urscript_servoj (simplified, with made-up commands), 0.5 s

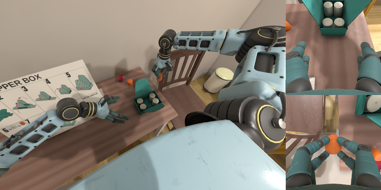R joints 113 70 -123 106 -86 77 126, 452 -350 105, 1 0 -100, 6 100 0, 13, tips 19 -15 130, 19 15 130, -19 16 130, -19 -17 130. L joints 54 45 -75 121 82 -51 62, 358 -30 86, -4 -72 -70, -100 6 0, 112, tips 18 67 132, 19 -66 131, -19 -66 131, -19 66 131. Torso joints 669. Base. Head -29 57. Camera 114 -35 555, 47 -26 -84, -48 -88 0
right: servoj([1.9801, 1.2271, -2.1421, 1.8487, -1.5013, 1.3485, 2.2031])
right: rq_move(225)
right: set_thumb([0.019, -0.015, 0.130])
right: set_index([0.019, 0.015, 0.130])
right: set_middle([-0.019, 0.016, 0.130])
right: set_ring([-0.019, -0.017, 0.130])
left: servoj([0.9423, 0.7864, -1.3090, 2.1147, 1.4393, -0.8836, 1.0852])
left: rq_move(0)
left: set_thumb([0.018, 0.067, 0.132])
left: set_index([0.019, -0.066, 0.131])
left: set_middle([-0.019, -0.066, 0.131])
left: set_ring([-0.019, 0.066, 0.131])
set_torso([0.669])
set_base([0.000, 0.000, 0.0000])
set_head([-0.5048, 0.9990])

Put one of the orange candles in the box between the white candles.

right: servoj([1.9904, 1.4764, -2.1270, 2.3606, -1.6449, 1.4475, 2.5041])
right: rq_move(255)
right: set_thumb([0.019, -0.009, 0.128])
right: set_index([0.019, 0.006, 0.126])
right: set_middle([-0.019, 0.007, 0.126])
right: set_ring([-0.019, -0.007, 0.127])
left: servoj([0.9426, 0.7852, -1.3087, 2.1098, 1.4422, -0.8841, 1.0814])
left: set_thumb([0.018, 0.066, 0.132])
left: set_ring([-0.019, 0.065, 0.131])
set_base([0.000, 0.000, 0.0001])
